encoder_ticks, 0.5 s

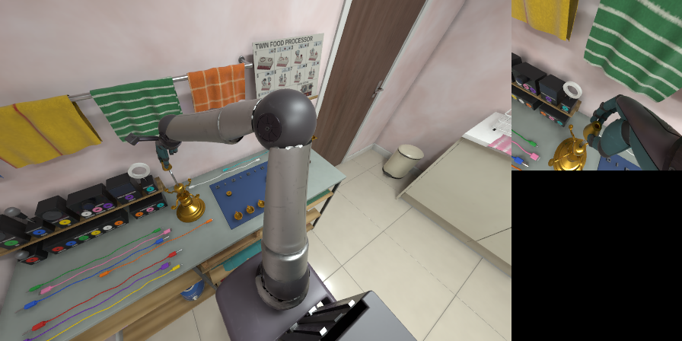R joints 21 24 44 94 -25 29 35, 597 173 1184, 0 26 -97, 100 4 1, 20, tips 15 30 124, 24 64 125, 6 66 126, -10 43 56, -22 42 51. Torso joints 770. Base. Camera 11 113 1655, 58 -35 -74, -52 -86 0
2290,2318,2554,3123,1762,2380,2446,20,15,30,124,24,64,125,6,66,126,-10,43,56,-22,42,51,770,0,0,2048

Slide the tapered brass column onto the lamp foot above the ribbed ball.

2291,2320,2554,3127,1763,2371,2445,5,18,59,112,22,50,120,5,50,118,-10,44,56,-21,41,52,770,0,0,2048
